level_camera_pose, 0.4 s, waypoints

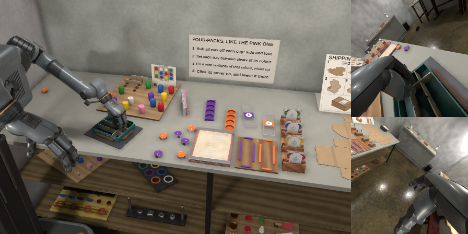R -324 566 634, 0 100 0, 98 0 -19, 96, tips 17 -13 122, 29 106 123, 6 107 125, -18 107 121. L -314 1027 1369, 7 100 -1, -84 7 54, 11, tips 16 -33 124, 25 -61 125, 6 -61 125, -13 -41 61. Base. Camera 1883, -2 58 81, 100 3 0
R419641409500600500598500481096t500500500i500500500m500500500r500500500 L421757592507600499416507554011t500500500i500500500m500500500r500500500 B500500500

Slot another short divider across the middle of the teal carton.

L422747607508600501406507534013t501502500i500499500m500499500r500500506
